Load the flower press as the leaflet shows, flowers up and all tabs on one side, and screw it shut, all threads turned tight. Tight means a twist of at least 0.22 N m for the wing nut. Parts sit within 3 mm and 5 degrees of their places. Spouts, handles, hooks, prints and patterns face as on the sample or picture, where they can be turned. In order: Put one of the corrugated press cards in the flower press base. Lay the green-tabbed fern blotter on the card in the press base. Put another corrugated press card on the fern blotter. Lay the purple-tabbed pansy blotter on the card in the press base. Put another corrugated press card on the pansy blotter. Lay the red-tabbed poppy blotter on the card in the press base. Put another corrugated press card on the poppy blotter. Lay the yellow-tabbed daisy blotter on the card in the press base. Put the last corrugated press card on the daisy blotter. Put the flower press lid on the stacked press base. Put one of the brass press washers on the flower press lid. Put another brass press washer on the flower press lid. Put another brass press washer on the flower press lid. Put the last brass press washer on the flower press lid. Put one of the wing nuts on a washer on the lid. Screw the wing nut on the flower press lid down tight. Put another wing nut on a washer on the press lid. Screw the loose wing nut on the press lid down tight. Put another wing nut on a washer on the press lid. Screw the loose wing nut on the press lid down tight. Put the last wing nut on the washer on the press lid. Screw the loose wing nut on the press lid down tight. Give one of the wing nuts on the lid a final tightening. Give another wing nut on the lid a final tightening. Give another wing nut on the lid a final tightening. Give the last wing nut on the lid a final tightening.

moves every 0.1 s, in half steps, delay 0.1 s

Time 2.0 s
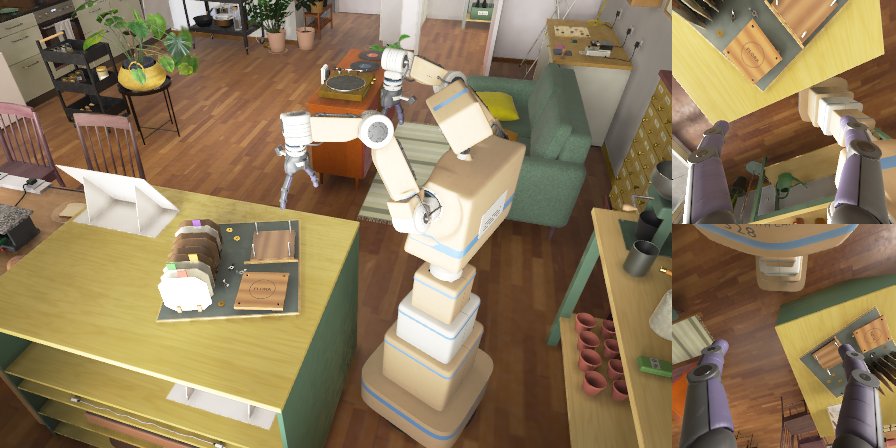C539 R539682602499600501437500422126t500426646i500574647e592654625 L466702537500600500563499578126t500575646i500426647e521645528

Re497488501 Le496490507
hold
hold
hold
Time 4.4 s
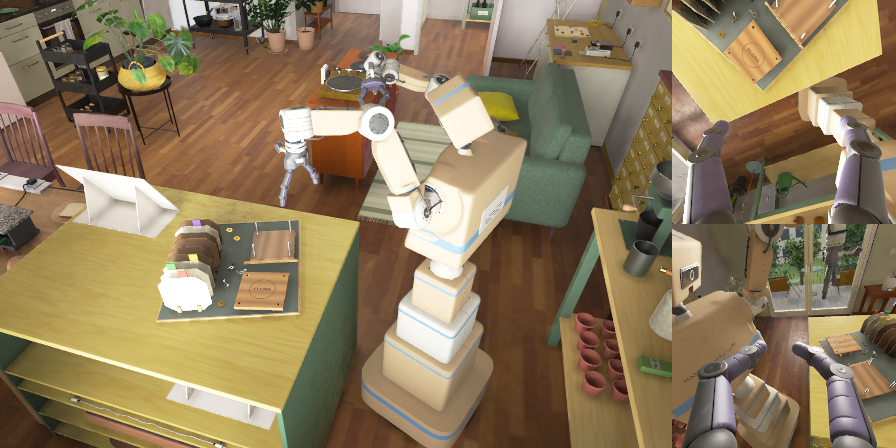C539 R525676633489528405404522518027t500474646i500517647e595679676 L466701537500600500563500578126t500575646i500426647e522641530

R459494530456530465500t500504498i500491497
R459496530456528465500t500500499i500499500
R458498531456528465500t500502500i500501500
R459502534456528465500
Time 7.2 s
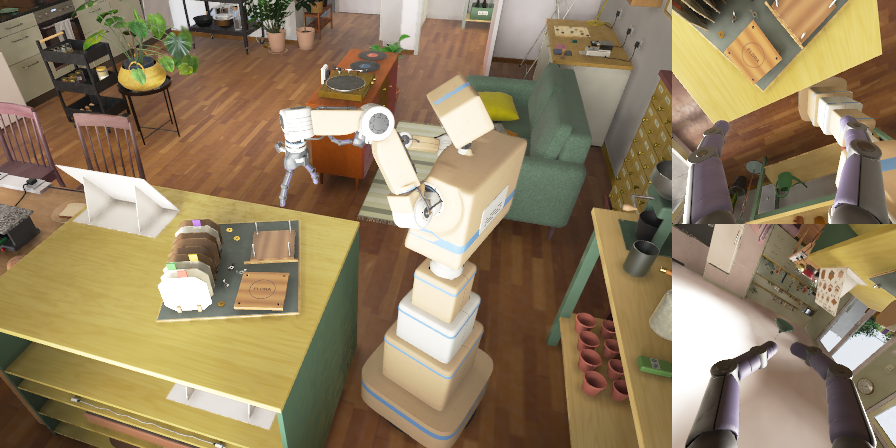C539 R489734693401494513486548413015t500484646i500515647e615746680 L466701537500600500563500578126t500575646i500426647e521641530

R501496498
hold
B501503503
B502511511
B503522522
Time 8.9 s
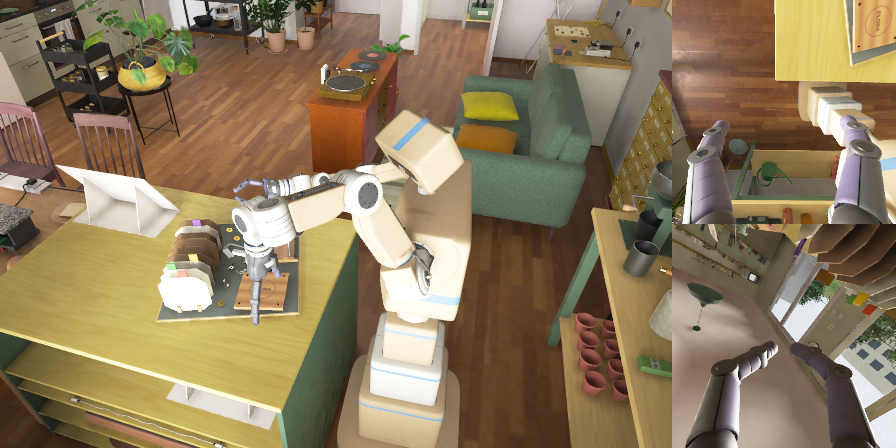C539 R404734575406494467526548417015t500484646i500515647e522746621 L454701425500600501521499598126t500575646i500426647e507641445

B506546546
B505539539
B504528529
B503517517
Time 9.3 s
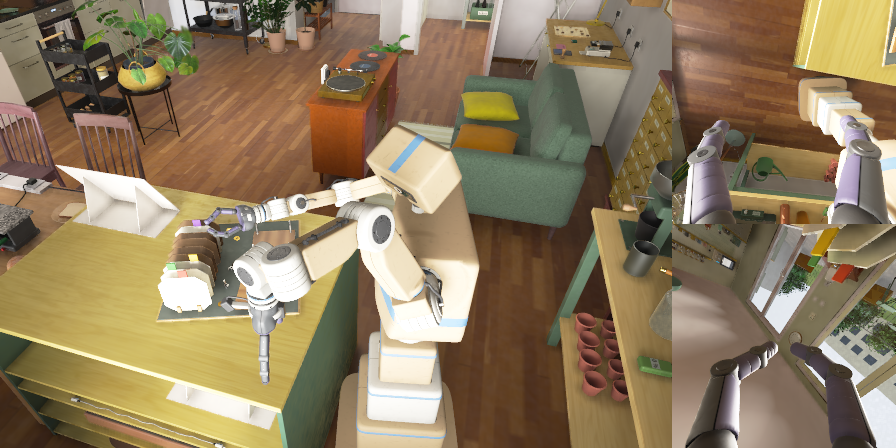C539 R391734533412494454538548421015t500484646i500515647e501746596 L462701392500600501507499600126t500575646i500426647e511641420

hold
hold
hold
hold
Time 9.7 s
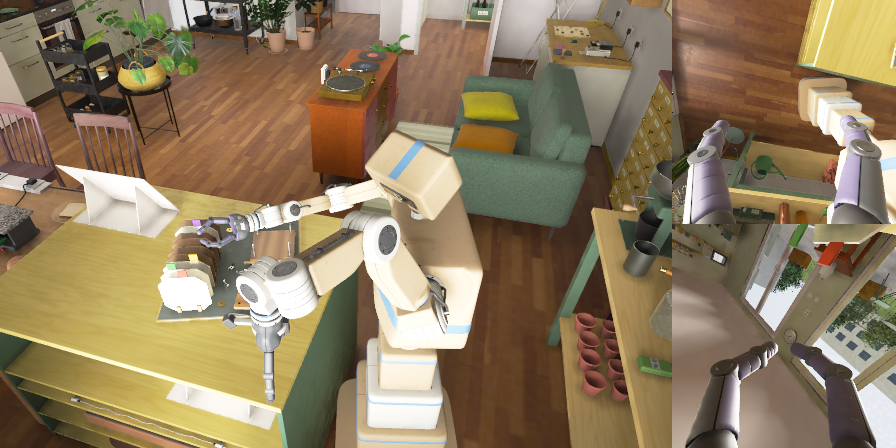C539 R388734524413494451540548422015t500484646i500515647e497746590 L464700386500600500504500600126t500575646i500426647e512641414

hold
R507518516497508494500 L504500498
R512540539490516485500 L503498502
R517562558485522478500
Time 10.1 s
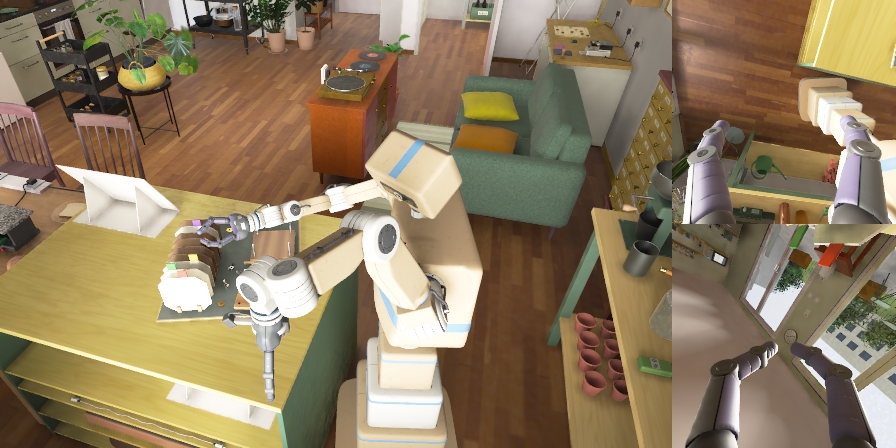C539 R389735525412495453540547421015t500484646i500515647e498746590 L463701385500600500504499600126t500575646i500426647e512641414

R520572569483528474500
R520580572481530473500
R519580571481530473500
R519582571482530471500
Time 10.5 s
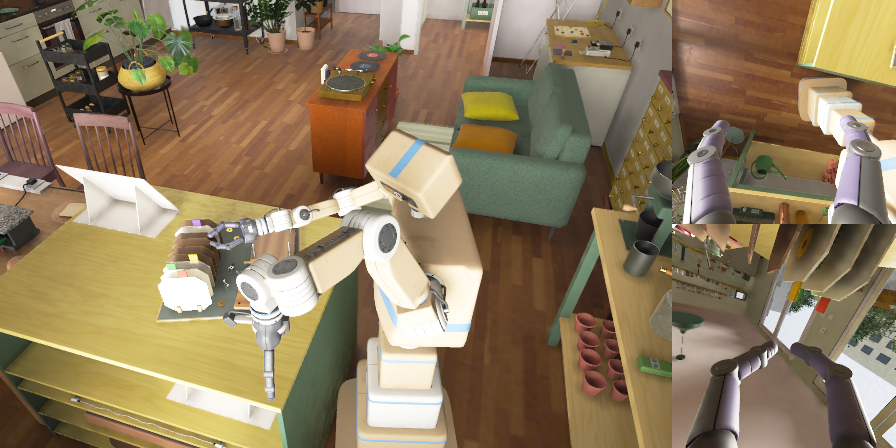C539 R392750539405506469531531410015t500484646i500515647e505753593 L464700386500600500504500600126t500575646i500426647e512641414

R519580571484530472500
R519580571484530472500
R517578570484530472500
R512562555485524478500
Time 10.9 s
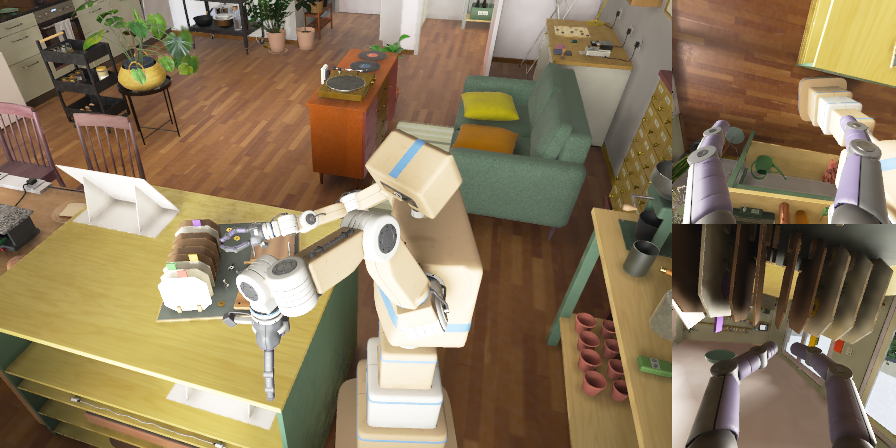C539 R395768554403523487516515402015t500484646i500515647e512757594 L464701386500600500504500600126t500575646i500426647e512641414

R504542537490518485500
R501524519
R500506507499504497500
R502496501
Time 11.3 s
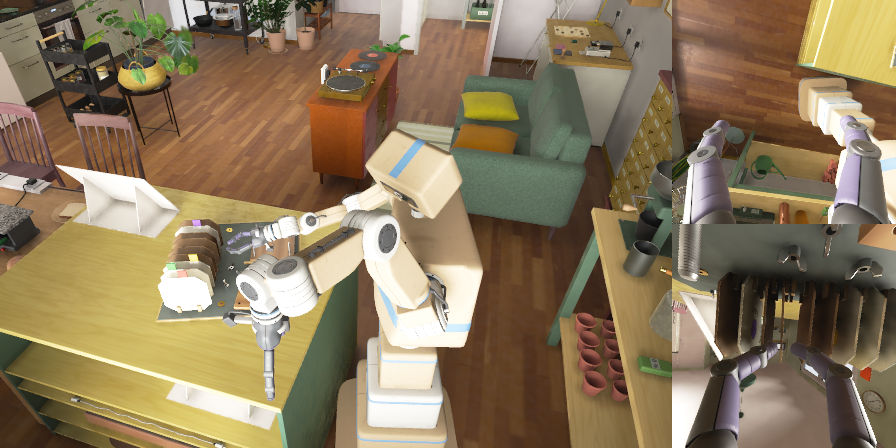C539 R396779563406534498504506400015t500484646i500515647e513759593 L464701386500600500504500600126t500575646i500426647e512641414

hold
R498496499
R479504500
R461510500
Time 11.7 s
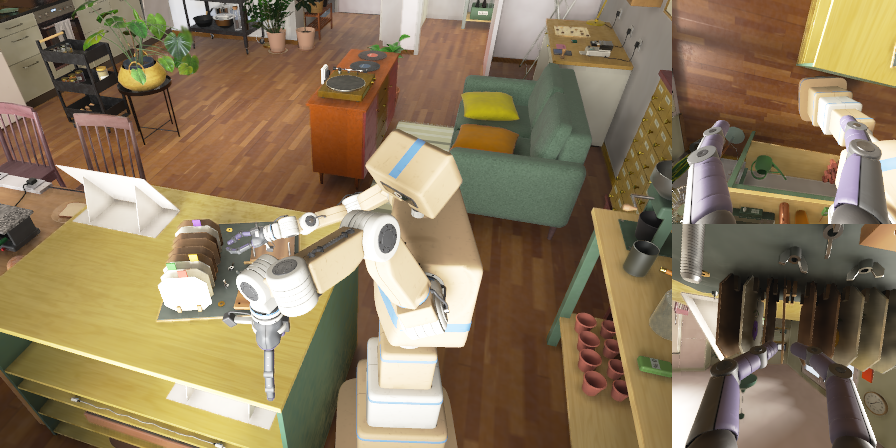C539 R396779563406534498504506400015t500484646i500515647e513759593 L464700386500600500504500600126t500575646i500426647e512641414

R452512499498498499500
R454512499
R461510500
R468508500
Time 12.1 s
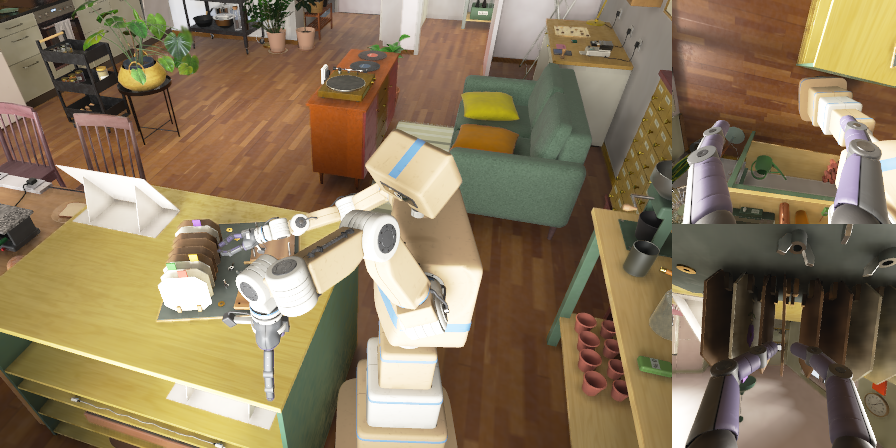C539 R386782563406535497505505400015t500484646i500515647e506757587 L463701386500600500504500600126t500575646i500426647e512641414

R482504499
hold
hold
hold
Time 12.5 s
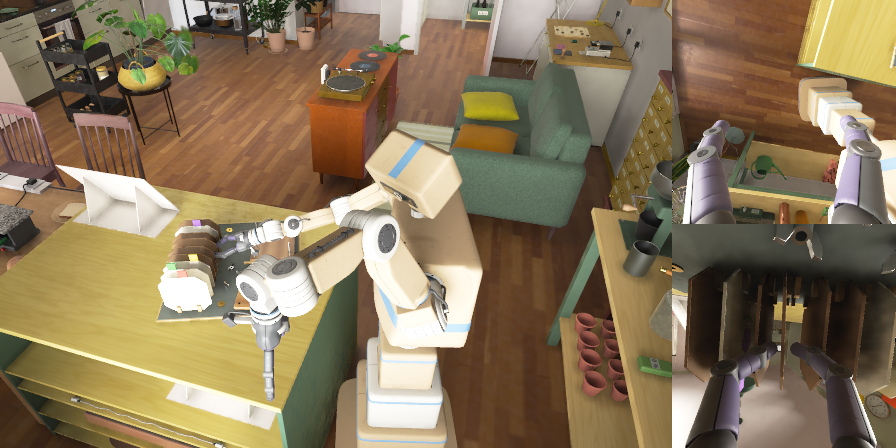C539 R382783563406535497505505400015t500484646i500515647e502755584 L463701386500600500504500600126t500575646i500426647e512641414

hold
hold
R504496500
R504494500
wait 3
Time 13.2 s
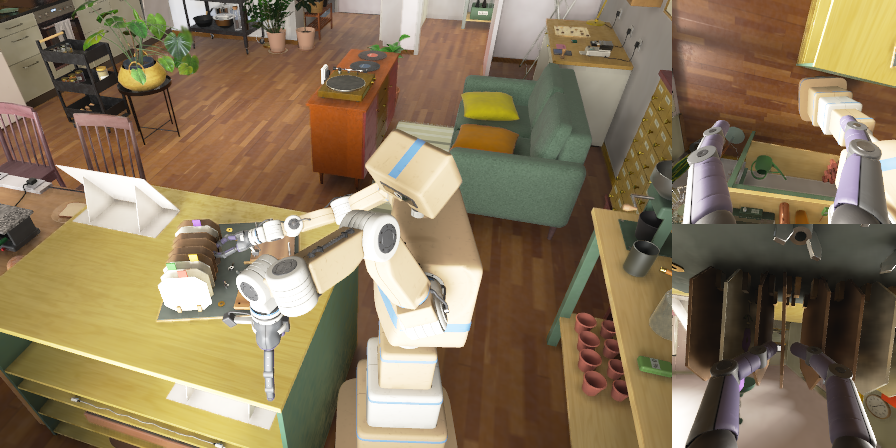C539 R382783563406535497505505400015t500484646i500515647e502755584 L464701386500600500504500600126t500575646i500426647e512641414

Rt500505500i500495500
hold
Rt500505500i500495500
Rt500505500i500495500
Rt500505500i500495500
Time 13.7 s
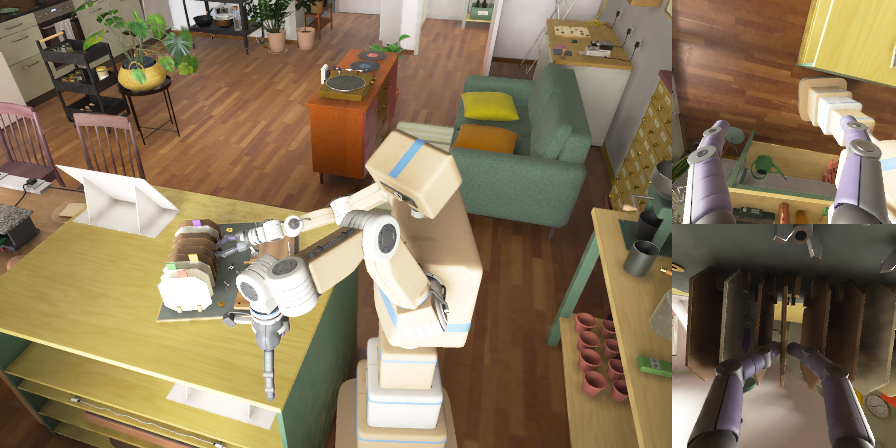C539 R382783563406535497505505400005t500489646i500510647e502755584 L464701386500600500504500600126t500575646i500426647e512641414

Rt500505500i500495500
Rt500505497i500491496
Rt500515491i500476486
Rt500524484i500464474
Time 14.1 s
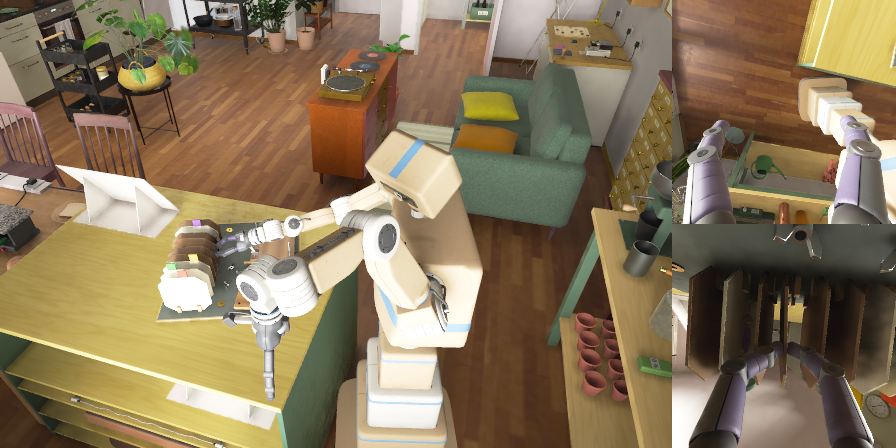C539 R382783563406535497505505400000t500492646i500508647e502755584 L464701386500600500504500600126t500575646i500426647e512641414

Rt500526483i500463472
R503480499i500463473
R502454501
R512428503t500525485
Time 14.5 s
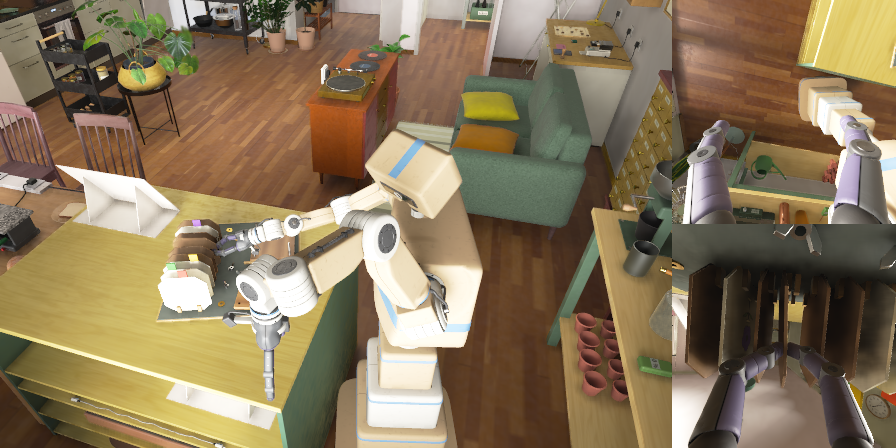C539 R382781563406535497505505400000t500493645i500507646e502755584 L463701386500600500504500600126t500575646i500426647e512641414

R528414503
R555416502
R579422504
R596432506498500499500
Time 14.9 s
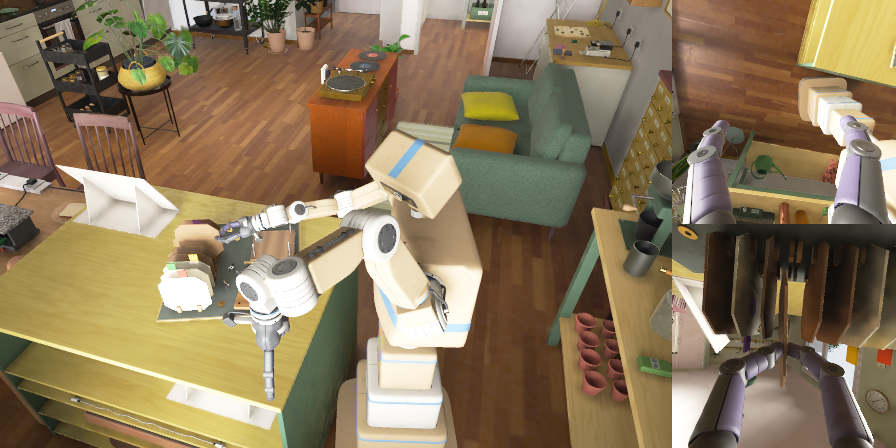C539 R389765563406535497505505400000t500493645i500507646e505754591 L463701386500600500504500600126t500575646i500426647e512641414

R604438508496502500500
R602450516481504496500
R596468531464508490500
R583488544451512485500
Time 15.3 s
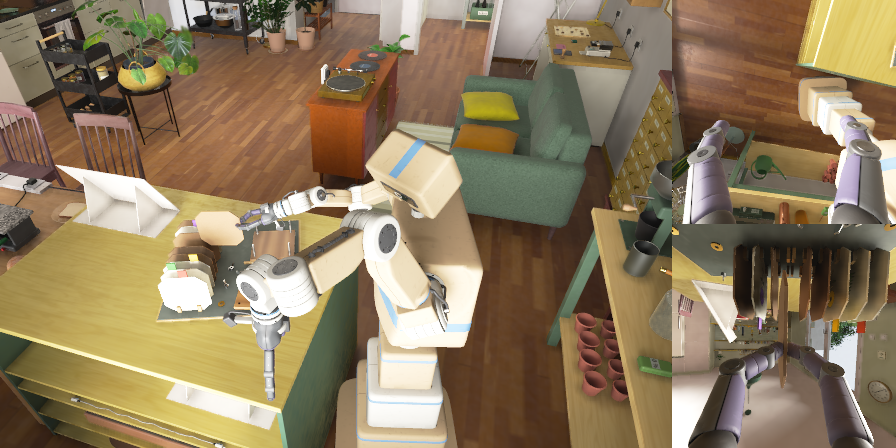C539 R410754565407536496503497400000t500493645i500507646e516755601 L464700386500600500504500600126t500575646i500426647e512641414

R570504550443514483500
R557516549439516481500
R550520550439516481500
R550520550438516480500
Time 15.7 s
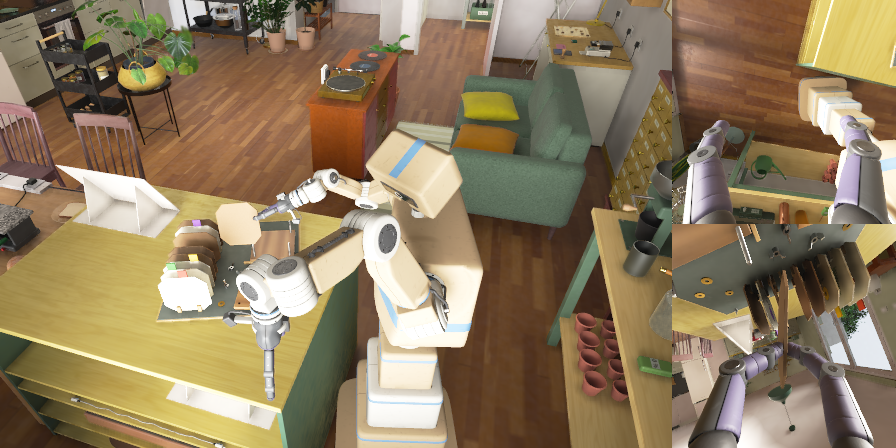C539 R423755575411544490490459409000t500493645i500507646e525755607 L464701386500600500504500600126t500575646i500426647e512641413

R550520550439514481500
R549520547438514482500
R549520547440514483500
R548518549441516482500
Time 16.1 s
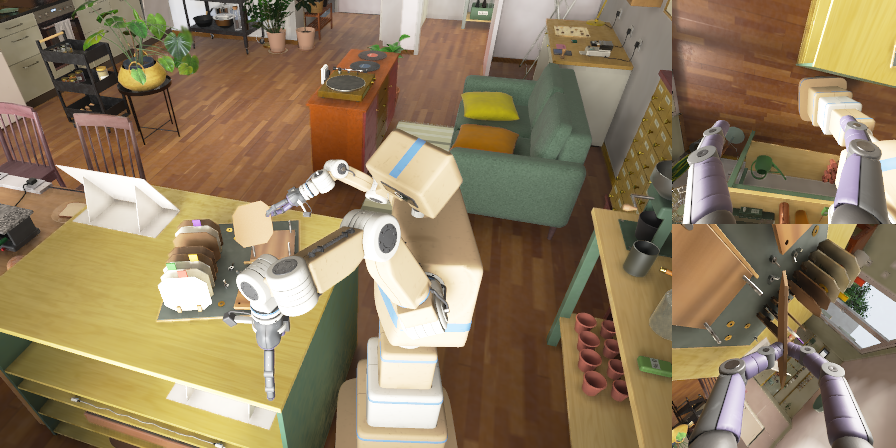C539 R433760585415548479475427436000t500493645i500507646e536753613 L464700386500600500504500600126t500575646i500426647e512641413

R548518549441516482500
R547524546440516483500
R547532546442514484500
R540546539451512485500
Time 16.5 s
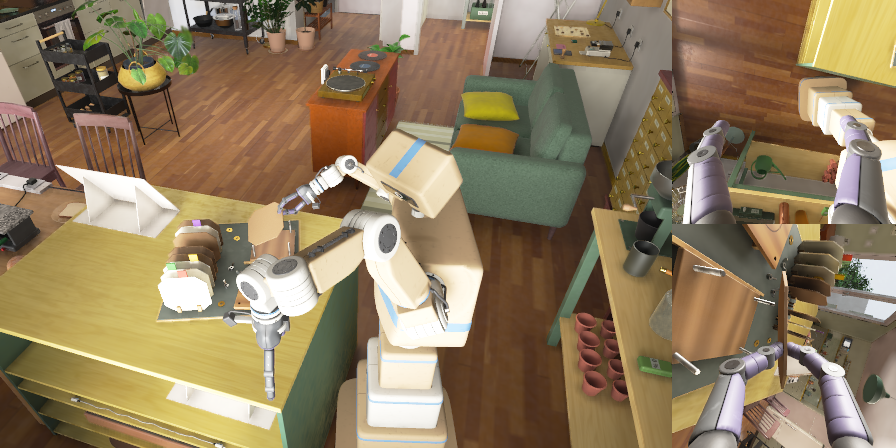C539 R442765595418547468460412475000t500493645i500507646e547754614 L464700386500600500504500600126t500575646i500426647e512641413

R526564527465508489500
R511570513481506493500
R502562504
R501544498
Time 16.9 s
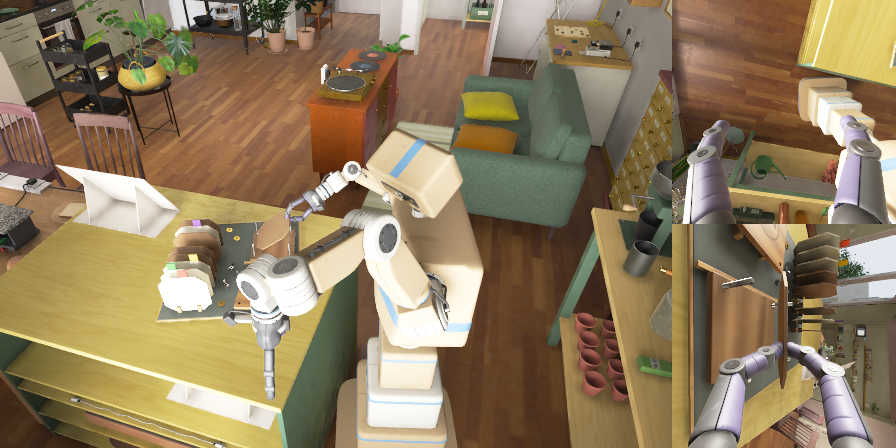C539 R447778600419545461453412498000t500493645i500507646e553757611 L464700386500600500504500600126t500575646i500426647e512641413

R501520498
hold
hold
hold
hold
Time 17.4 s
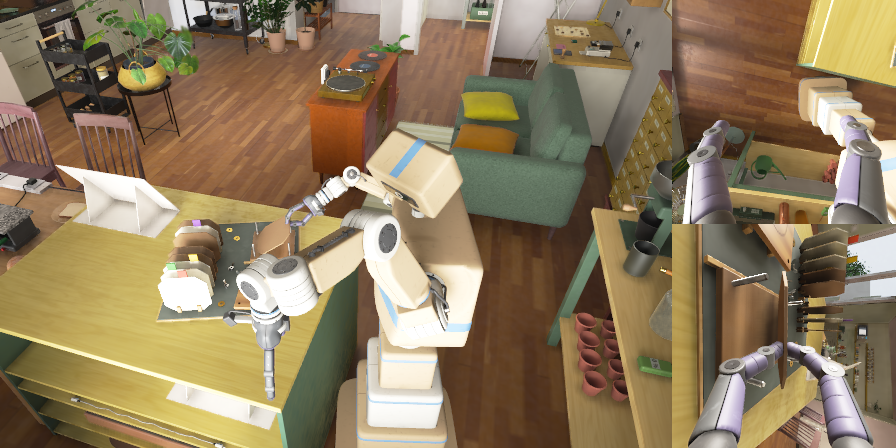C539 R446782600419545462452412497000t500493645i500507646e553759609 L464700386500600500504500600126t500575646i500426647e512641413

hold
R502494497
hold
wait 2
R494508499499500502500t500520489i500469480
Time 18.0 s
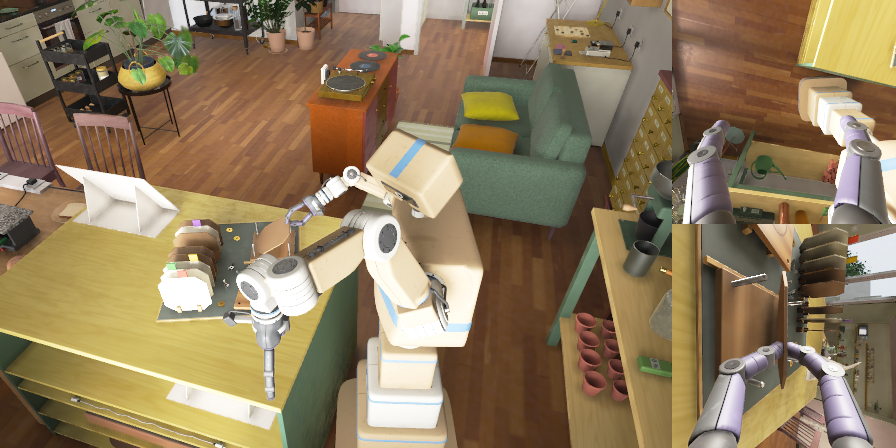C539 R446782600419545462452412497000t500493645i500507646e553759609 L464700386500600500504500600126t500575646i500426647e512641414

R488520500t500515493i500475486
R495532501499500502500t500512495i500480489
R504540500t500510496i500483492
R512546500t500509496i500486493
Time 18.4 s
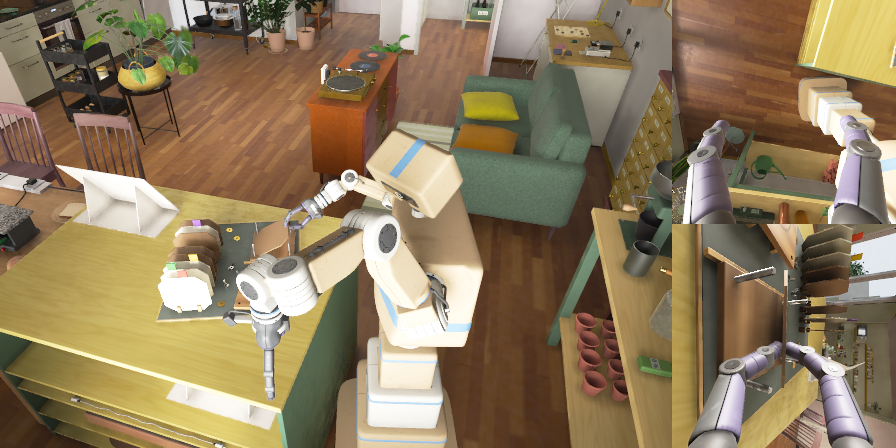C539 R445787600419544461453412498000t500492646i500507646e552760608 L463700386500600500504500600126t500575646i500426647e512641413

R514546499t500508496i500488494
R512540500t500507497i500489495
R508532498i500490496
R505518499t500507497i500492496
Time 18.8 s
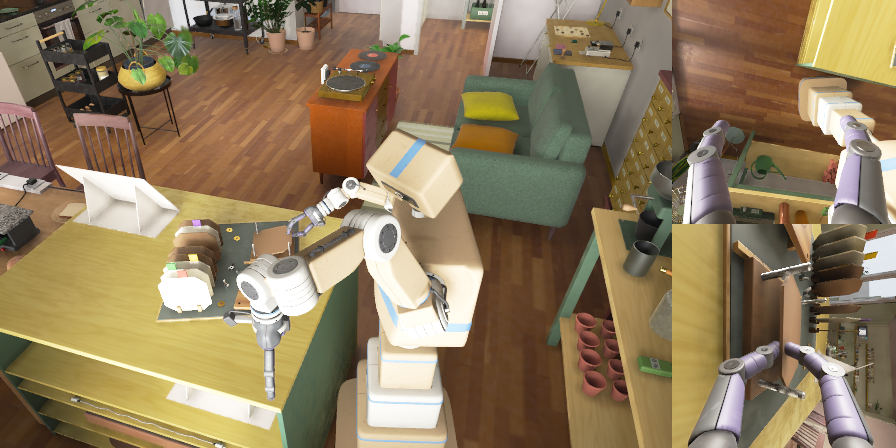C539 R447797600419544461453411498000t500491646i500507646e554762606 L464700386500600500504500600126t500575646i500426647e512641413

R504506498i500492497
Rt500507497i500493497
hold
Rt500505498i500495498
Rt500502499i500498499
Rt500499500i500501500
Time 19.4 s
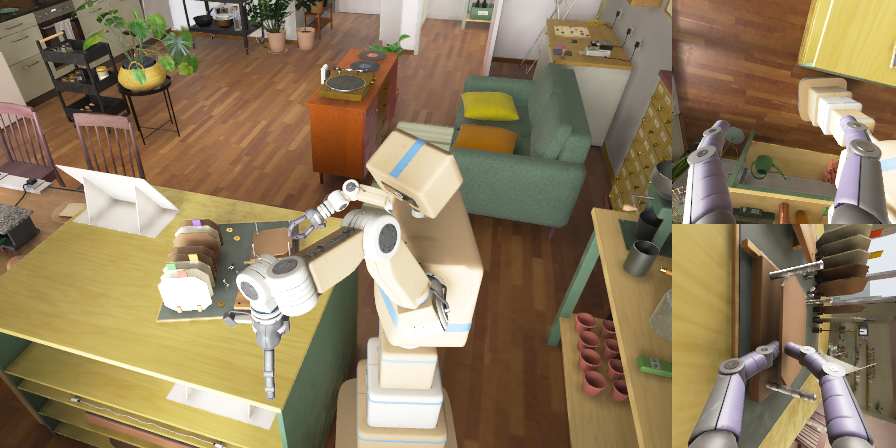C539 R447799600419544462453412498002t500490647i500508646e554763605 L464700386500600500504500600126t500575646i500426647e512641413

Rt500497500i500503500
Rt500495500i500505500
Rt500494499i500507500
Rt500496499i500505500
Rt500498500i500503501
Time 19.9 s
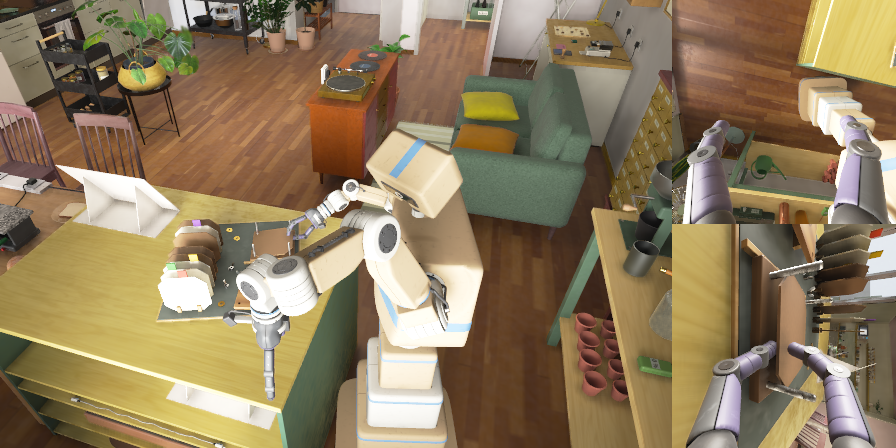C539 R447798600419544462453412498011t500485646i500513646e554763605 L464700386500600500504500600126t500575646i500426647e512641413

hold
R509498501
R516496500
R525494501
R528488500
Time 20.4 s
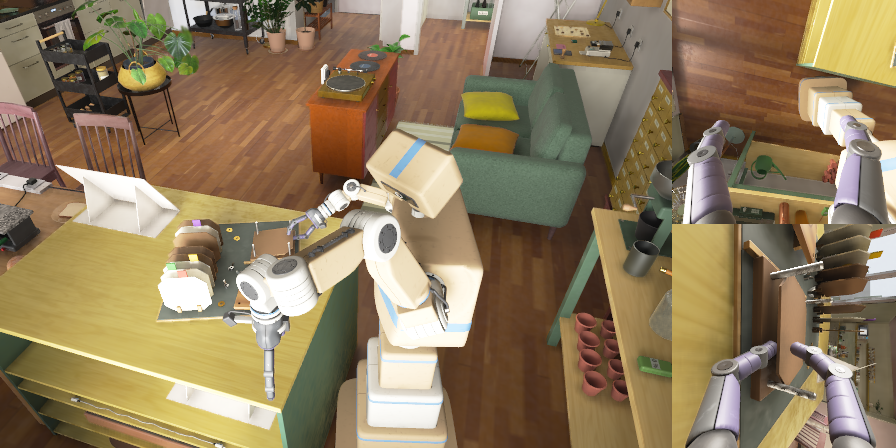C539 R448798601419544462453412498014t500485646i500515647e555762605 L464701386500600500504500600126t500575646i500426647e512641414

R531464499
R527438497e523494504
R508420482494506499500
R486418461485514494500t500501500
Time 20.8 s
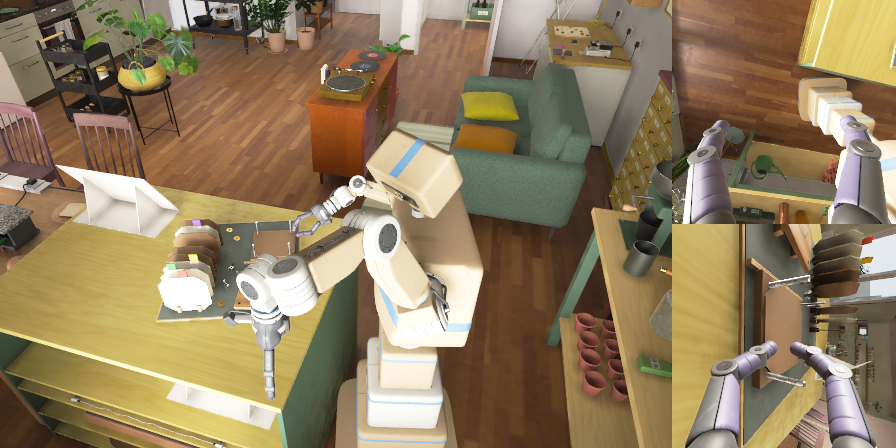C539 R454792601419544462453412498015t500484646i500515647e561762606 L464700386500600500504500600126t500575646i500426647e512641413

R462440438474524489500
R443464420467530485500
R434480410464534486500
R434484410462536485500
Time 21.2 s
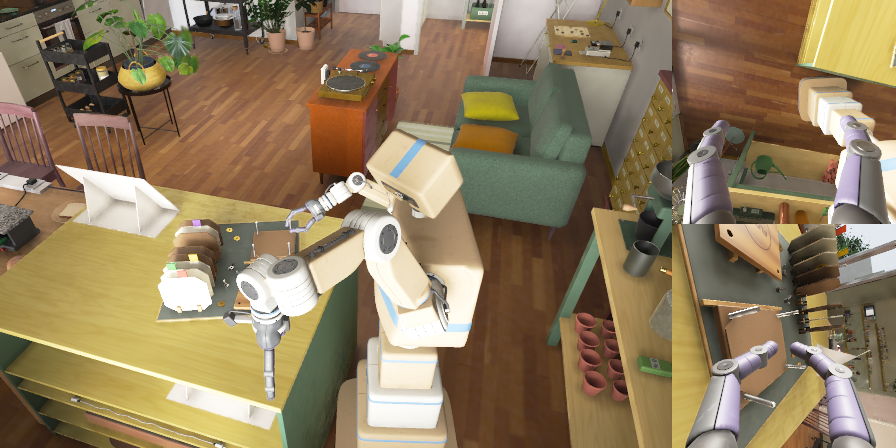C539 R447780590417545467448417519014t500485646i500515647e555765602 L464701386500600500504500600126t500575646i500426647e512641413

R434486410462536485500
R434486410463536483500
R434486410463536483500
R433486409463538483500
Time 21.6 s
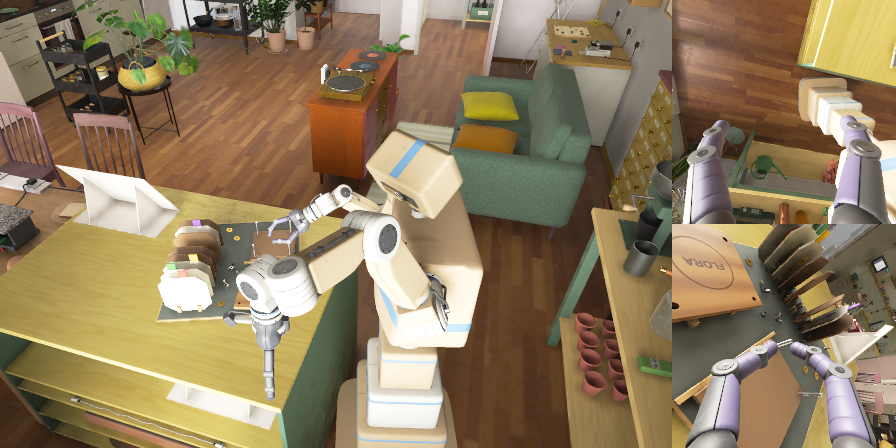C539 R433778571415547477449432553014t500485646i500515647e540772589 L464701386500600500504500600126t500575646i500426647e512641413

R433486409463538483500
R434488410463536483500
R434488410463536483500
R437488414463536483500
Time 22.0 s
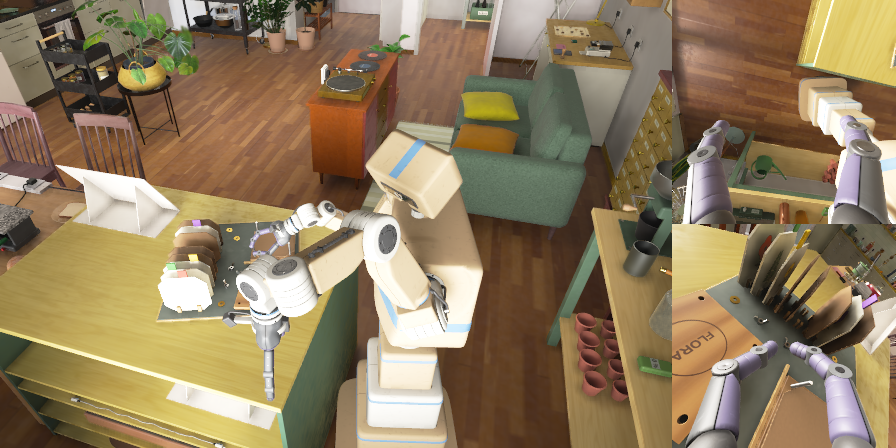C539 R418775553416552486459456580014t500485646i500515647e525774569 L463701386500600500504500600126t500575646i500426647e512641414

R434490415463538483500
R434492419465538484500
R431496425469534486500
R428502432472530488500
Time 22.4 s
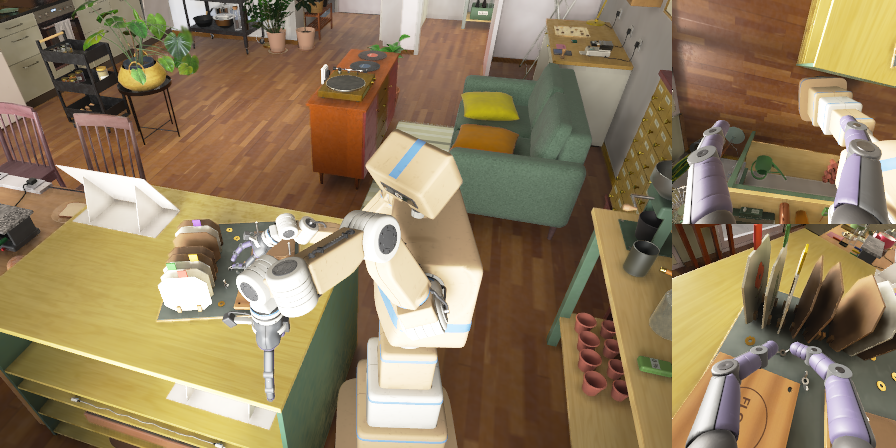C539 R404774534420560492478484596014t500485646i500515647e509766561 L463701386500600500504500600126t500575646i500426647e512641414

R438512452479522492500
R457520479490512497500
R478516499
hold
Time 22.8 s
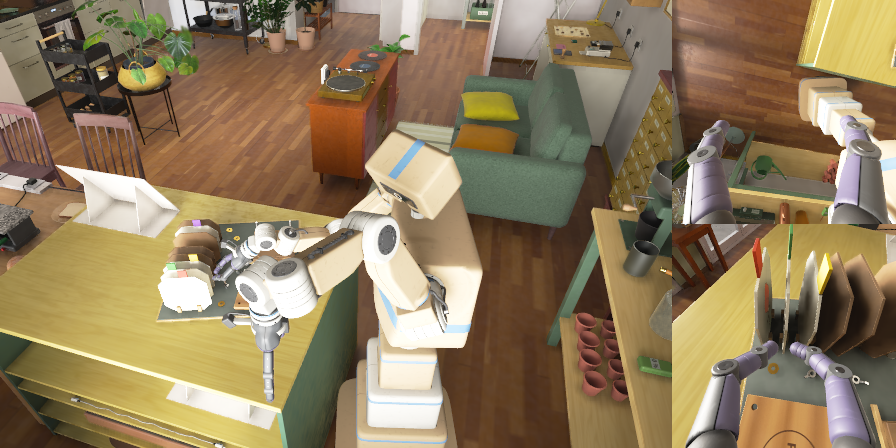C539 R391776523424564495493499600014t500485646i500515647e498756550 L463701385500600500504500600126t500575646i500426647e512641414

hold
hold
hold
hold
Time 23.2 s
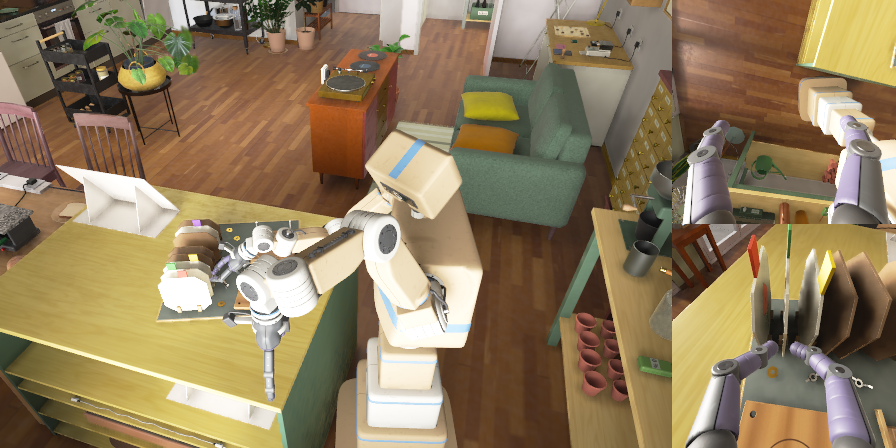C539 R390777523423564496494499600014t500485646i500515647e497755549 L464701386500600500504500600126t500575646i500426647e512641414

R502500504
R503500506
hold
hold
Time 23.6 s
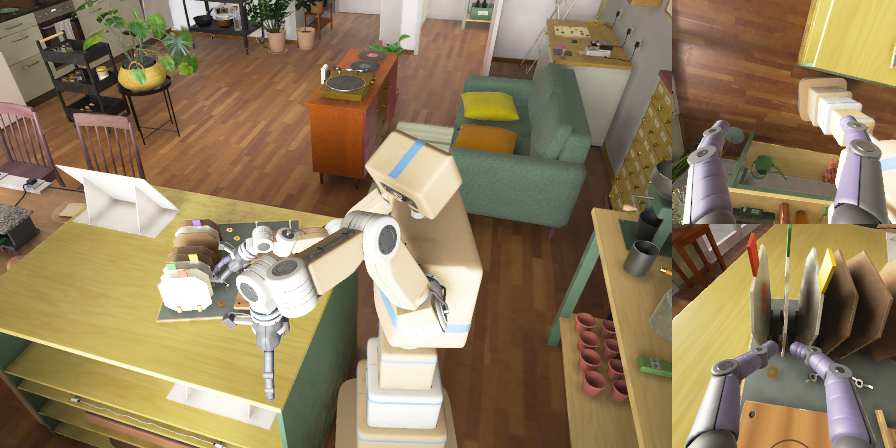C539 R390778524423564496494499600014t500485646i500515647e497755549 L464701386500600500504500600126t500575646i500426647e512641414

hold
R490510501498500499500
R475522499
R470526499498500499500
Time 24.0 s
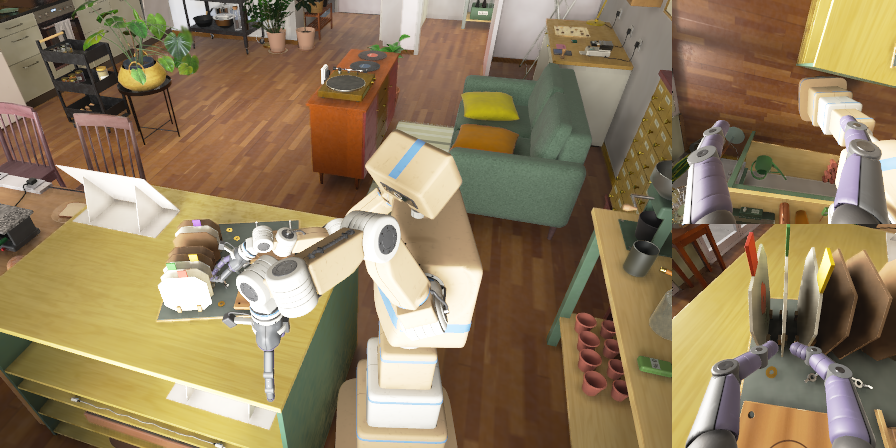C539 R389778524423564495494500600014t500485646i500515647e497755549 L464701386500600500504500600126t500575646i500426647e512641414

R475520499
R488510500
R499500502
hold
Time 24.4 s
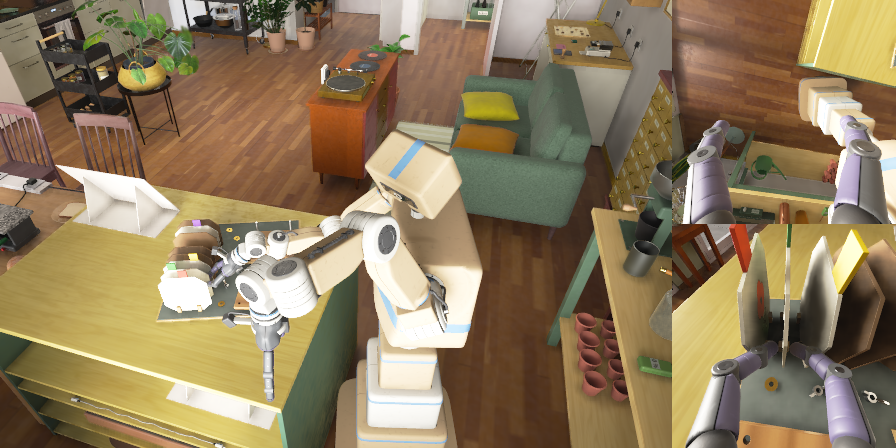C539 R384783523424565495494500600013t500485646i500514647e493750547 L463701386500600500504500600126t500575646i500426647e512641414

Ri500501500
R502498504t500506500i500495500
hold
Rt500506500i500495500
Rt500506500i500495500
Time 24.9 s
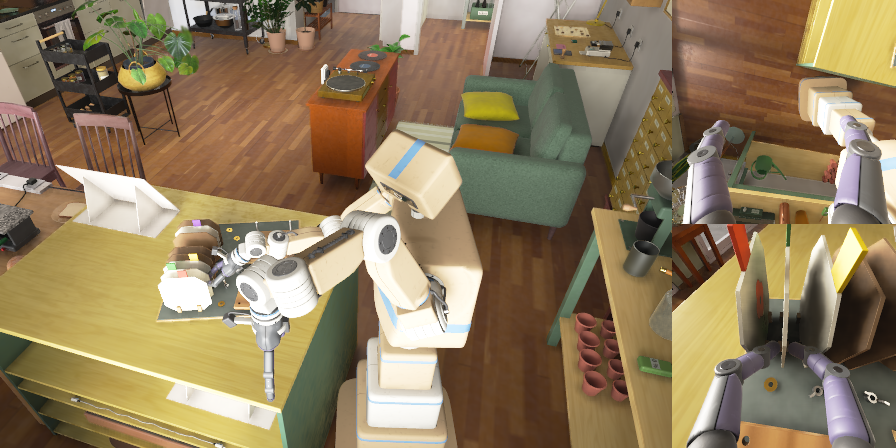C539 R383783523424565495494500600006t500489646i500511647e493750547 L464701386500600500504500600126t500575646i500426647e512641414

Ri500495500
Rt500506497i500492496
Rt500515491i500476486
Rt500524484i500464475
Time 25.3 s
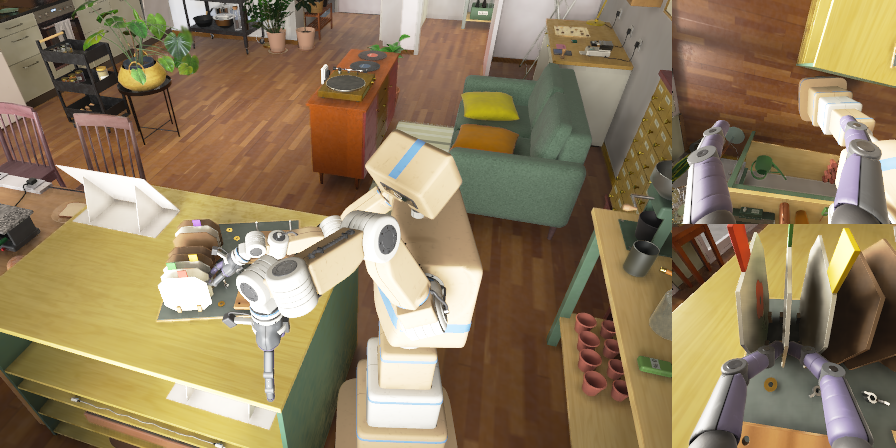C539 R384783523424565495494500600000t500492647i500509648e493750547 L464701386500600500504500600126t500575646i500426647e512641414

R503492502t500526483i500462473
R503468502
R503440502
R503416502e483476506
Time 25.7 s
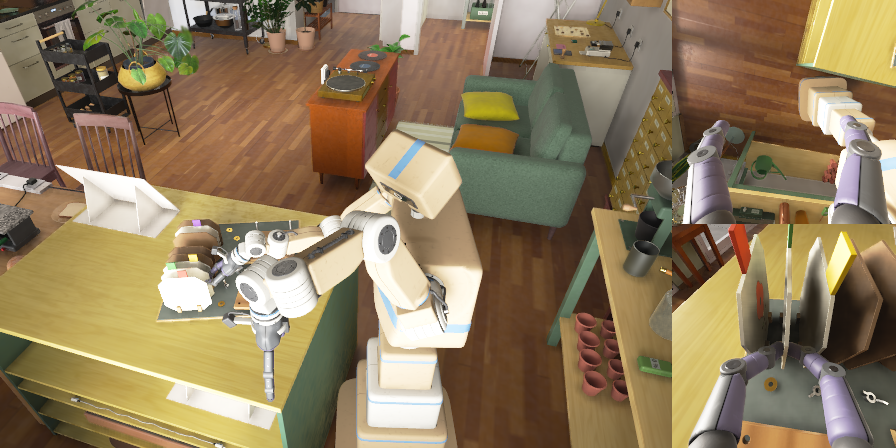C539 R384783523424565495494500600000t500494645i500508646e493750547 L463701386500600500504500600126t500575646i500426647e512641414

R502400501
R502390504
R503384502
R503380502
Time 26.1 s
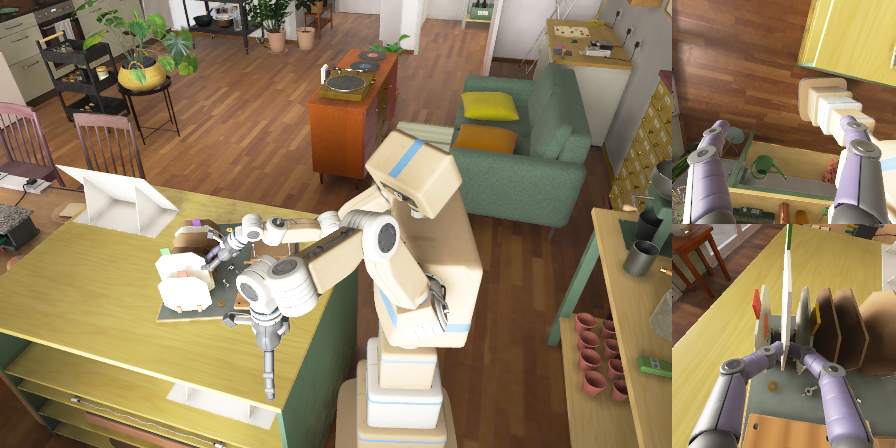C539 R383763523424565495494500600000t500494645i500508646e490745548 L464701386500600500504500600126t500575646i500426647e512640414

R501380503
R498384511505500503500
R496390523512496507500
R485410549526490515500
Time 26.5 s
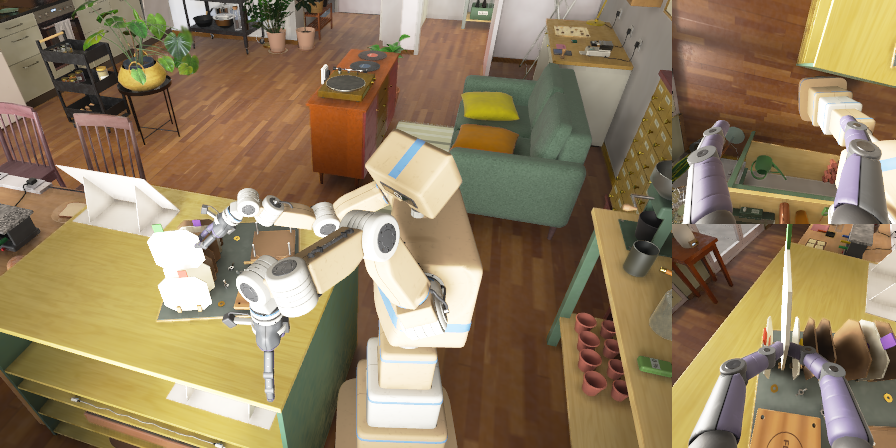C539 R383739524423564496493499600000t500494645i500508646e484734546 L463701386500600500504500600126t500575646i500426647e512640414

R474434575539484521500
R469458593548480526500
R468472597551480528500e501512570
R472482595553478529500e506518577
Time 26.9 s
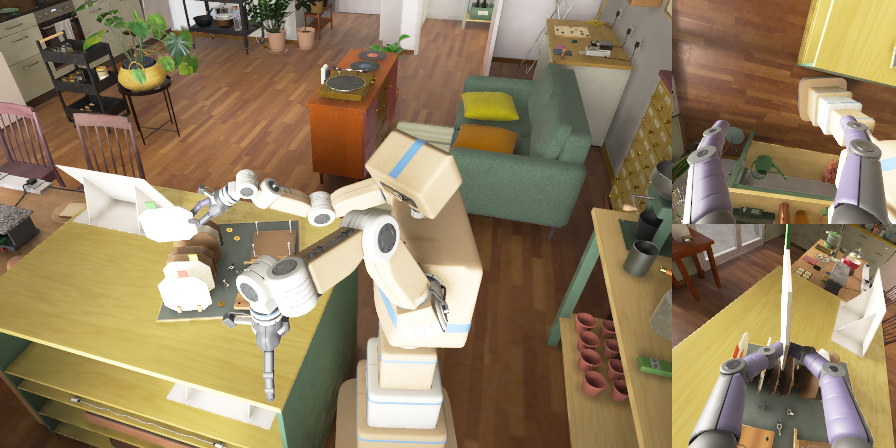C539 R378724537416554502485474595000t500494645i500508646e481730554 L463701386500600500504500600126t500575646i500426647e512640414

R479488587552476526500e511518576
R486492582553474524500
R492494577552474521500
R500498572552472519500
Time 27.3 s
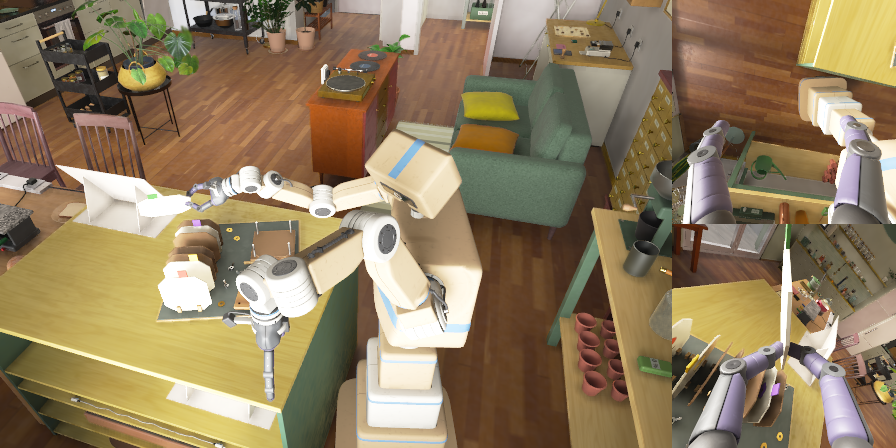C539 R372721555407536505479437575000t500494645i500508646e483734570 L463701386500600500504500600126t500575646i500426647e512641414

R505500566553472517500
R512506563554472515500
R518508559553470512500
R527512557552468510500
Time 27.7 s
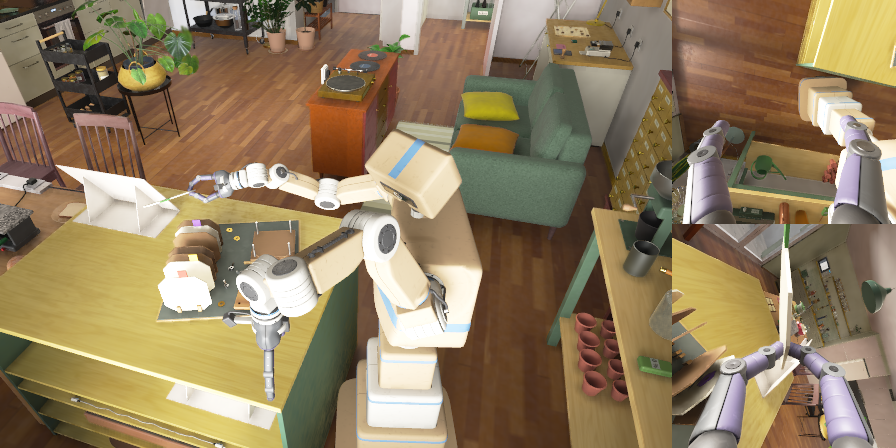C539 R372722569403524497477412541000t500494645i500508646e489736585 L464700386500600500504500600126t500575646i500426647e512641414

R532516556552468510500
R541524552550466506500
R550530553551464504500e545480570
R562536553549462503500
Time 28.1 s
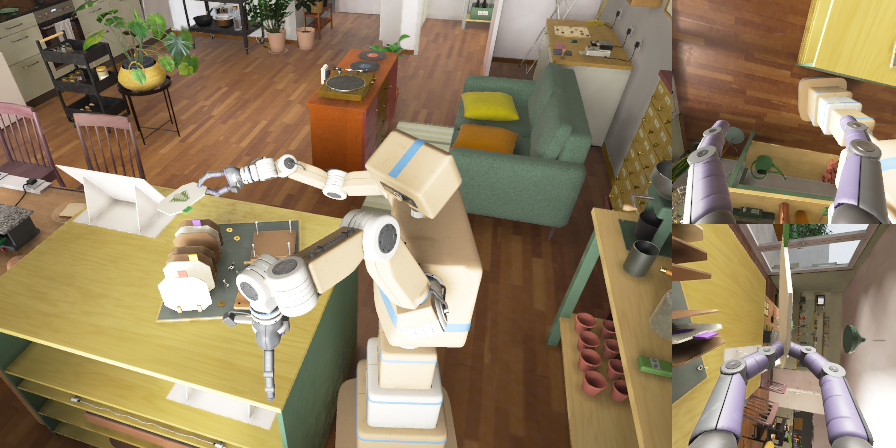C539 R378726580404521483478402500000t500494645i500508646e496735599 L464700386500600500504500600126t500575646i500426647e512641414

R574542552548460501500
R584544547544460496500
R593542547542460495500
R599540544536462493500
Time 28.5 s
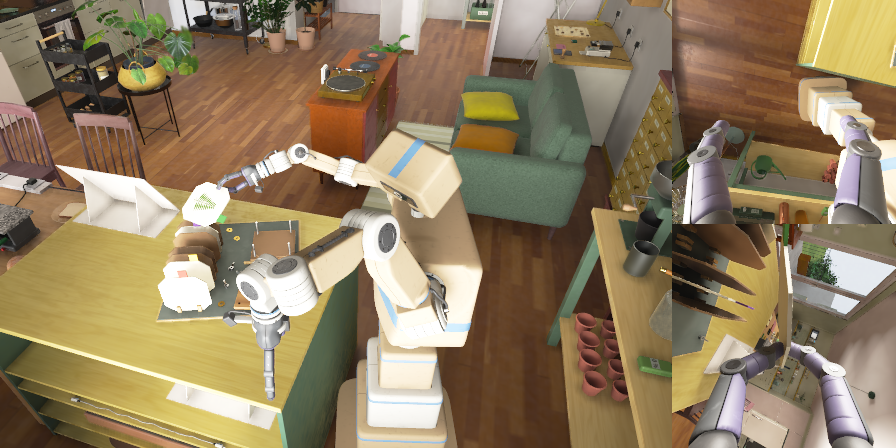C539 R392735590410529467484409462000t500494645i500508646e508731613 L464700386500600500504500600126t500575646i500426647e512641414

R600536543530464492500
R602532539524464491500t500524485i500462472
R603530537522466490500
R603530535519468491500
